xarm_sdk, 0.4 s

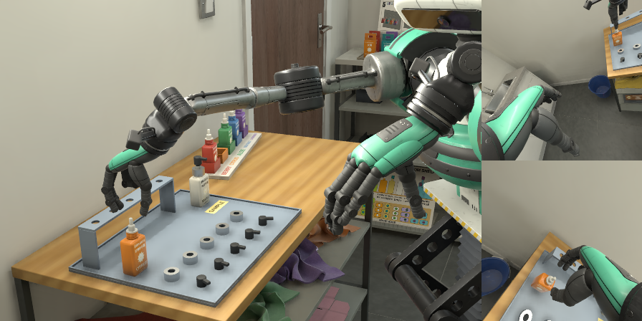R 702 -32 145, 0 0 -100, 82 -57 0, 45, tips 15 17 124, 23 77 126, 6 76 126, -10 40 66, -22 39 59. L 370 363 274, 0 0 -100, -100 0 0, 96, tips 15 12 123, 21 -106 124, 4 -106 125, -13 -107 122, -28 -104 102. Base. Camera 653 1094 636, -14 -93 -34, -99 16 -3
right.set_servo_cartesian([702.2, -32.4, 145.3, 179.8, -0.1, 55.2])
right.set_gripper_position(396)
right.move_thumb(14.7, 17.0, 124.3)
right.move_index(23.3, 77.0, 125.5)
right.move_middle(6.4, 76.5, 125.6)
right.move_ring(-9.7, 40.3, 66.1)
right.move_little(-21.7, 39.3, 59.1)
left.set_servo_cartesian([370.2, 363.4, 274.5, 180.0, 0.0, -90.1])
left.set_gripper_position(850)
left.move_thumb(15.0, 12.0, 123.1)
left.move_index(21.1, -105.7, 124.2)
left.move_middle(4.0, -106.2, 125.3)
left.move_ring(-12.6, -106.9, 121.5)
left.move_little(-28.1, -104.4, 102.2)
base.move(0.0, 0.0, 0.0)

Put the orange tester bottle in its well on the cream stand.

right.set_servo_cartesian([703.9, -34.3, 103.7, 179.8, -0.1, 55.2])
right.set_gripper_position(395)
right.move_thumb(14.6, 16.8, 124.3)
right.move_index(23.2, 77.4, 125.5)
right.move_middle(6.0, 76.9, 125.5)
right.move_ring(-9.7, 40.4, 65.9)
right.move_little(-21.5, 39.3, 59.1)
left.set_servo_cartesian([370.2, 363.5, 274.4, 180.0, 0.0, -90.0])
base.move(0.0, 0.1, 0.0)
